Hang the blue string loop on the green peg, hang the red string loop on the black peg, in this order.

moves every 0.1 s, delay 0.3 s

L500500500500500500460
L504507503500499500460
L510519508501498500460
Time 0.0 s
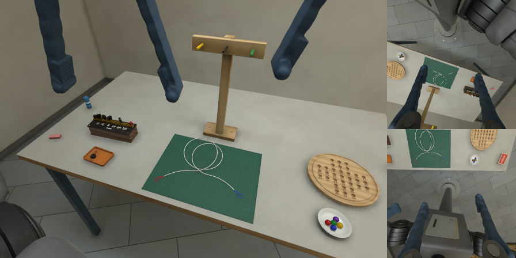C540 R539529301500600500599500485124e596486244 L476538310500600500401500515124e401506324

L518534514502496501500
L526547520503494501460
L531555524504493501460
L534559526504492501460
L535560527504492500465e528512524
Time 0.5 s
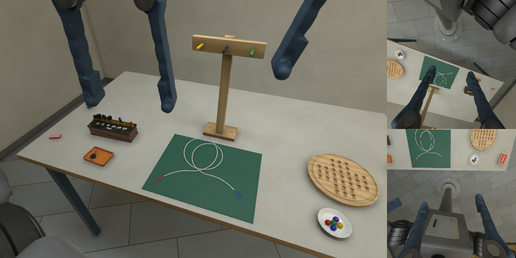C540 R539529301500600500599500485124e596486244 L481547313499600502401499511068e404508328

L536560527504492500500
L536560527505492500500
L536560527505493500500
L536560527505493500500
L537559528505492499500
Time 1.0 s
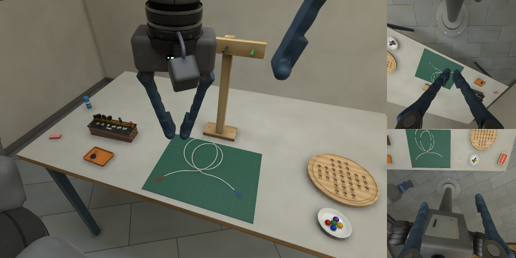C540 R539529301500600500599500485124e596486244 L495571324496600507400496499008e417513339

L537559528505492499500
L537559528505492499500
L536560528505493499500
L535561527505493499500
L535561527505492499500
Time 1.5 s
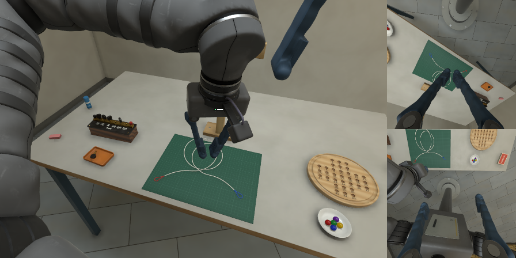C540 R539529301500600500599500485124e596486244 L510595335494599512401496488008e433521348

L534561527505492499500
L534562527505492499500
L532563526505493499500
L531564524506493499500
L529565523506493499500
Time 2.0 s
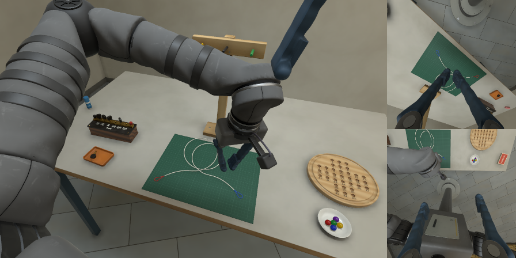C540 R539529301500600500599500485124e596486244 L524620346492598517403497477008e451534354

L525563519506493499500
L519558516505494499500
L513549511504495499500
L508538507
L504526505
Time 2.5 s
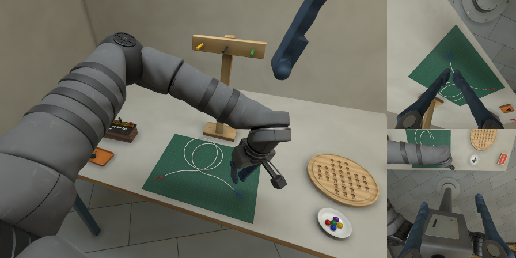C540 R539529301500600500599500485124e596486244 L535646354490597522406498467008e466550355

hold
hold
hold
L500500500
hold
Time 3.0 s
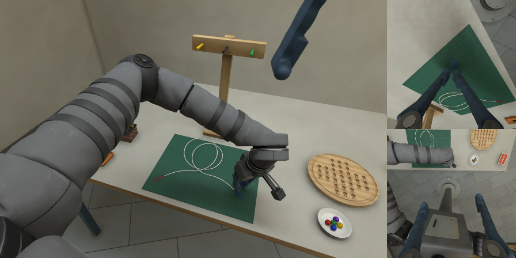C540 R539529301500600500599500485124e596486244 L537656356490597524406500465008e470557355

hold
L499507499
L497513498
L497517498
L498514499500501499500
L500509499500504499500
L500505499500508500500
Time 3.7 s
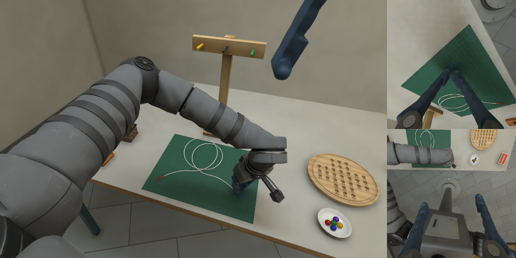C540 R539529301500600500599500485124e596486244 L537659356490597524406500465008e470559355

L499505499500513500500
L499505498500515500500
L497505498500510500500
L495505498500503500500
L494505498
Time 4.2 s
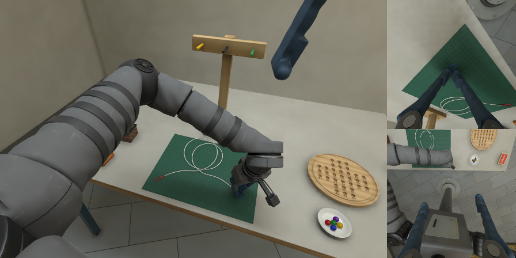C540 R539529301500600500599500485124e596486244 L537661356494597525403500476008e469559355

hold
hold
hold
L498500499
L500496500
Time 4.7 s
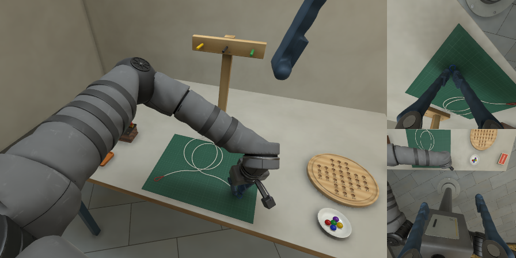C540 R539529301500600500599500485124e596486244 L536661355495597526402501478008e467558356

L502490502
L504485503
L502487503
hold
hold
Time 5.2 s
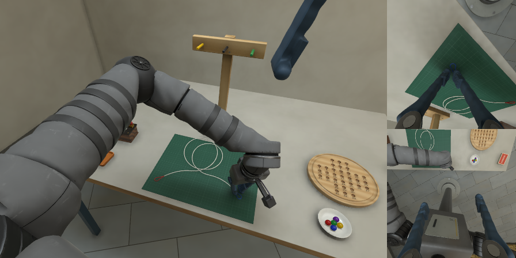C540 R539529301500600500599500485124e596486244 L537658355495597526402500478008e468557355

hold
hold
L500500500
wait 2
L500506499500499500500
L499512498500498500500
L499516498
L499514498500500500500
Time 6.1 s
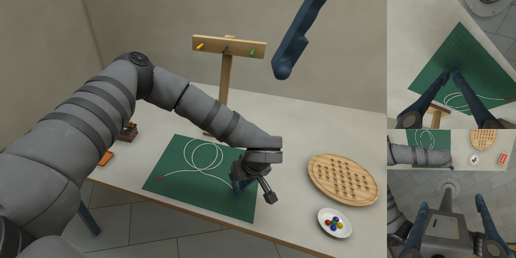C540 R539529301500600500599500485124e596486244 L537657356495597526402500478008e468556356

L500509499500504500500
L500505498500508500500
L499505498500513500500
L498505497500515500500
L496505497499510500500
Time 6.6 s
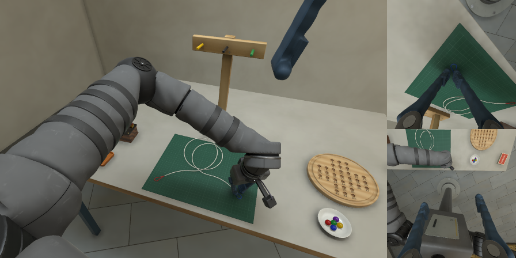C540 R539529301500600500599500485124e596486244 L537660356495596526402500480008e468558356

L495505497499503500500
L494505498
hold
hold
hold
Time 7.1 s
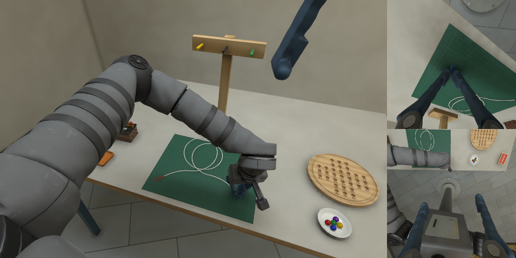C540 R539529301500600500599500485124e596486244 L535661355498597526400500491008e466557356

L499503500500500500495
hold
hold
hold
hold
hold
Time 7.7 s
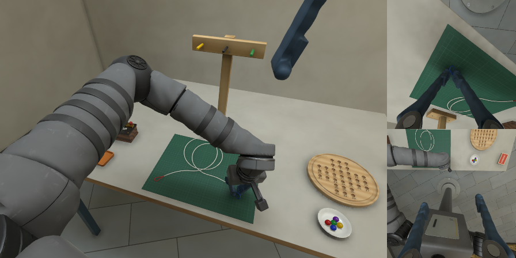C540 R539529301500600500599500485124e596486244 L535661355498597525400500491004e466558356

L500502500
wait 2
L500489501501498500500
L500475501501496499500
L500457503502490496500
L498446504502485493500
L497440508503481492500
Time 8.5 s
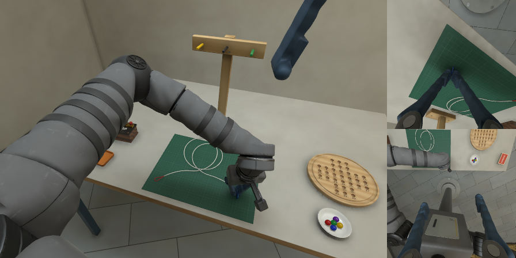C540 R539529301500600500599500485124e596486244 L535659355498596526401501489001e465556356

L496437510503479491500
L496437511502478491500e475473498
L496437513502478490500
L496439514502478490500
L496439516502479490500
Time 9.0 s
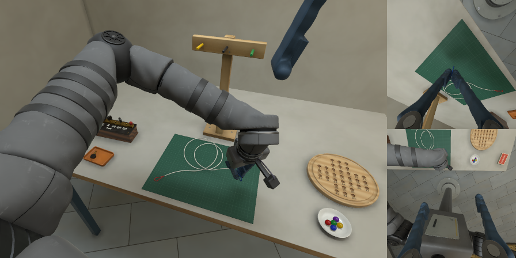C540 R539529301500600500599500485124e596486244 L534635358502595530407513465001e456544356

L496439518502479490500
L495439520502479489500
L495440522501479489500
L496441523501479489500
L496442525501479489500
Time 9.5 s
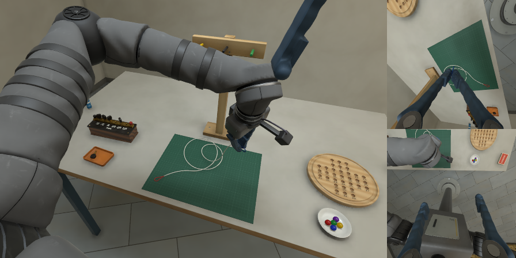C540 R539529301500600500599500485124e596486244 L532610364507594533425527440001e446534354

L498443527501479489500
L498444530501479489500
L499445533501479488500
L501448537500479488500
L503451539500480488500
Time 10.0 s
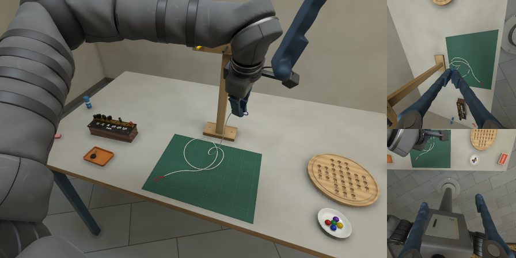C540 R539529301500600500599500485124e596486244 L531586375511592537451537421001e440526351

L505459540500484490500
L507468539501488493500
L507478534501493496500
L507486528
L505493518
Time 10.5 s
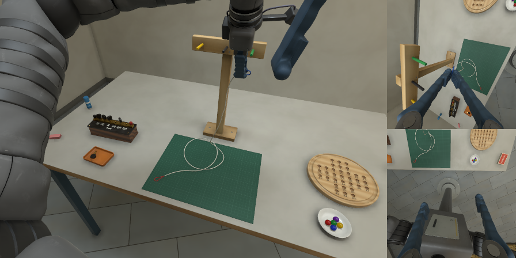C540 R539529301500600500599500485124e596486244 L532567390515591539478542412001e441521349

L503497509
hold
hold
hold
hold
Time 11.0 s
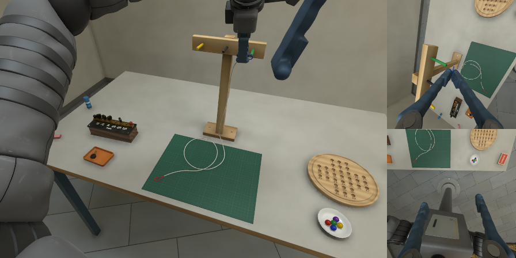C540 R539529301500600500599500485124e596486244 L534563397515590541482543412001e445520349

hold
hold
hold
hold
hold
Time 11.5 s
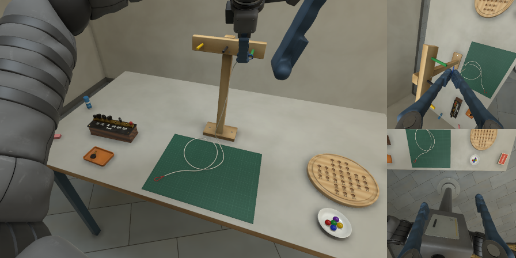C540 R539529301500600500599500485124e596486244 L534564397515590541482543412001e445521349

hold
hold
hold
hold
hold
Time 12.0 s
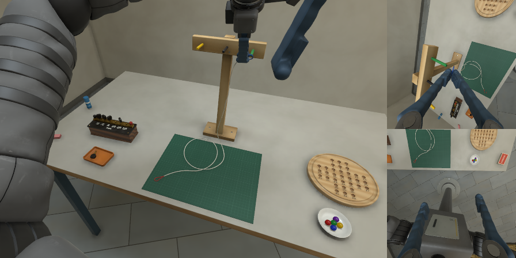C540 R539529301500600500599500485124e596486244 L534564397515590541482543412001e445521349

hold
hold
hold
L500500501
L501501505
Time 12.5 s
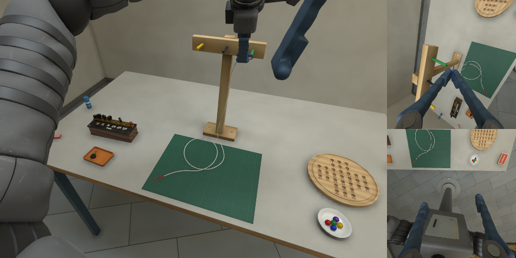C540 R539529301500600500599500485124e596486244 L534564397515590541482543412001e445521349

L503503510
L504503512
L504502512
L503500510
L503500509
L503500509
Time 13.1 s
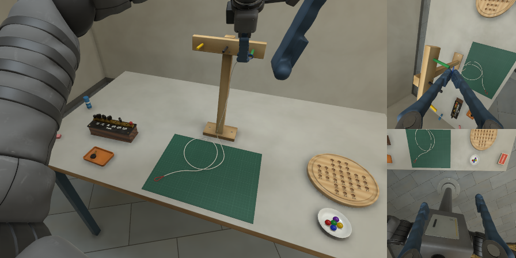C540 R539529301500600500599500485124e596486244 L535564401515590540482543411001e447521350

L504501510
L505502513
L506502516
L505502516
L504502513
